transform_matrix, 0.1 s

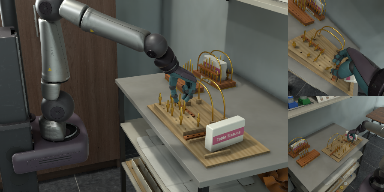R 467 -143 130, 0 0 -100, 99 13 0, 21, tips 15 29 125, 24 65 125, 6 64 126, -10 40 66, -22 39 60. Base. Camera -50 -1225 668, 30 86 -41, 94 -33 0
matrix: -0.133 0.991 -0.002 0.467 0.991 0.133 0.001 -0.143 0.001 -0.002 -1.000 0.130; gripper: 0.021; thumb: 0.015 0.029 0.125; index: 0.024 0.065 0.125; middle: 0.006 0.064 0.126; ring: -0.010 0.040 0.066; little: -0.022 0.039 0.060
base: 0.000 0.000 0.000

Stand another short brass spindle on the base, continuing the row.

matrix: -0.140 0.990 -0.004 0.467 0.990 0.140 0.000 -0.144 0.000 -0.004 -1.000 0.076; thumb: 0.015 0.028 0.125; index: 0.024 0.066 0.125; ring: -0.010 0.041 0.065; little: -0.021 0.039 0.059
